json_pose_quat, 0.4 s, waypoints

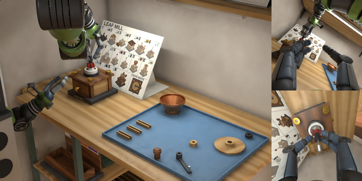R 558 267 191, -8 4 -100, -97 22 8, 22, tips 0 -20 145, 12 19 147, -12 19 146. L 334 183 177, 92 12 36, -6 -89 45, 30, tips 0 24 145, 12 -23 146, -12 -23 146. Base. Camera -564 -1135 880, 64 64 -44, 70 -72 -3
{"right": {"position": [0.558, 0.267, 0.191], "rotation": [0.018, 0.624, -0.780, -0.038], "gripper": 0.022, "thumb": [0.000, -0.020, 0.145], "index": [0.012, 0.019, 0.147], "middle": [-0.012, 0.019, 0.146]}, "left": {"position": [0.334, 0.183, 0.177], "rotation": [0.153, 0.536, 0.174, 0.812], "gripper": 0.030, "thumb": [0.000, 0.024, 0.145], "index": [0.012, -0.023, 0.146], "middle": [-0.012, -0.023, 0.146]}, "base": [0.000, 0.000, 0.000]}

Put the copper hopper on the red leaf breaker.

{"right": {"position": [0.556, 0.251, 0.231], "rotation": [0.022, 0.614, -0.788, -0.038], "gripper": 0.050, "thumb": [0.000, -0.037, 0.145], "index": [0.012, 0.036, 0.147], "middle": [-0.012, 0.036, 0.146]}, "left": {"rotation": [0.152, 0.536, 0.174, 0.812]}}
